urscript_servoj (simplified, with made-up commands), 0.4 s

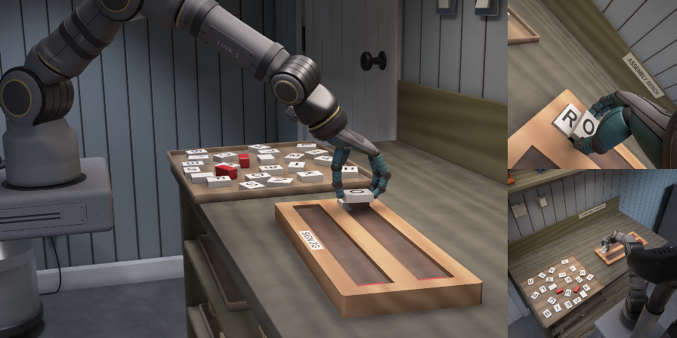R joints 36 42 6 81 27 26 -48, 572 -249 59, -1 -1 -100, 100 -10 -1, 42, tips 13 11 104, 18 65 105, 3 66 105. Torso joints 518. Base. Camera 148 -1327 369, 22 95 -23, 97 -23 -3
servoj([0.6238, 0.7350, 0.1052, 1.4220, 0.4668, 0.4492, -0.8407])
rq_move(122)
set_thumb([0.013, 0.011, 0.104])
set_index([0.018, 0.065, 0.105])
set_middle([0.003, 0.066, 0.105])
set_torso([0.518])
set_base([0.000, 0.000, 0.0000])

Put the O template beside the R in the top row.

servoj([0.6688, 0.7673, 0.1348, 1.3843, 0.5026, 0.4748, -0.9272])
rq_move(169)
set_thumb([0.014, 0.025, 0.102])
set_index([0.018, 0.056, 0.104])
set_middle([0.003, 0.061, 0.104])
set_base([0.000, 0.000, -0.0004])
